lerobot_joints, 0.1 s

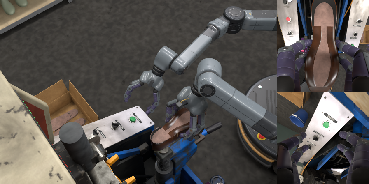R joints 96 -2 -84 58 83 -55 -108, 829 264 667, 45 52 -73, -89 27 -36, 95, tips 22 -57 176, 22 57 176, -22 57 176, -22 -57 176. L joints 152 58 -120 75 -91 105 -39, 620 480 895, 33 32 -89, 71 -70 1, 61, tips 22 42 175, 22 -39 176, -22 -41 175, -22 40 175. Torso joints 138. Camera 583 1131 2130, 15 -53 -83, -99 -15 -8
{"right_j1.pos": 96.4, "right_j2.pos": -2.3, "right_j3.pos": -84.5, "right_j4.pos": 57.8, "right_j5.pos": 82.9, "right_j6.pos": -55.5, "right_j7.pos": -107.7, "right_grip.pos": 63, "right_thumb_x.pos": 22.3, "right_thumb_y.pos": -57.0, "right_thumb_z.pos": 175.6, "right_index_x.pos": 22.1, "right_index_y.pos": 56.9, "right_index_z.pos": 176.0, "right_middle_x.pos": -22.1, "right_middle_y.pos": 56.9, "right_middle_z.pos": 175.8, "right_ring_x.pos": -22.1, "right_ring_y.pos": -57.4, "right_ring_z.pos": 175.9, "left_j1.pos": 151.8, "left_j2.pos": 58.2, "left_j3.pos": -120.3, "left_j4.pos": 74.6, "left_j5.pos": -90.6, "left_j6.pos": 104.8, "left_j7.pos": -39.4, "left_grip.pos": 41, "left_thumb_x.pos": 22.1, "left_thumb_y.pos": 41.7, "left_thumb_z.pos": 175.5, "left_index_x.pos": 22.1, "left_index_y.pos": -38.8, "left_index_z.pos": 175.7, "left_middle_x.pos": -22.1, "left_middle_y.pos": -41.5, "left_middle_z.pos": 175.2, "left_ring_x.pos": -22.1, "left_ring_y.pos": 40.4, "left_ring_z.pos": 175.3, "t1.pos": 138.1}

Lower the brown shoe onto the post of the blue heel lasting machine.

{"right_j1.pos": 96.4, "right_j2.pos": -2.1, "right_j3.pos": -84.5, "right_j4.pos": 58.1, "right_j5.pos": 82.8, "right_j6.pos": -55.4, "right_j7.pos": -107.5, "right_grip.pos": 63, "right_thumb_x.pos": 22.3, "right_thumb_y.pos": -57.7, "right_thumb_z.pos": 175.9, "right_index_x.pos": 22.1, "right_index_y.pos": 56.5, "right_index_z.pos": 175.8, "right_middle_x.pos": -22.1, "right_middle_y.pos": 56.5, "right_middle_z.pos": 175.7, "right_ring_x.pos": -22.1, "right_ring_y.pos": -57.1, "right_ring_z.pos": 175.9, "left_j1.pos": 151.8, "left_j2.pos": 59.0, "left_j3.pos": -120.3, "left_j4.pos": 76.0, "left_j5.pos": -91.0, "left_j6.pos": 104.5, "left_j7.pos": -38.8, "left_grip.pos": 31, "left_thumb_x.pos": 22.1, "left_thumb_y.pos": 11.0, "left_thumb_z.pos": 166.9, "left_index_x.pos": 24.1, "left_index_y.pos": 4.2, "left_index_z.pos": 158.7, "left_middle_x.pos": -20.1, "left_middle_y.pos": 1.6, "left_middle_z.pos": 161.2, "left_ring_x.pos": -20.1, "left_ring_y.pos": -1.6, "left_ring_z.pos": 161.3, "t1.pos": 138.3}
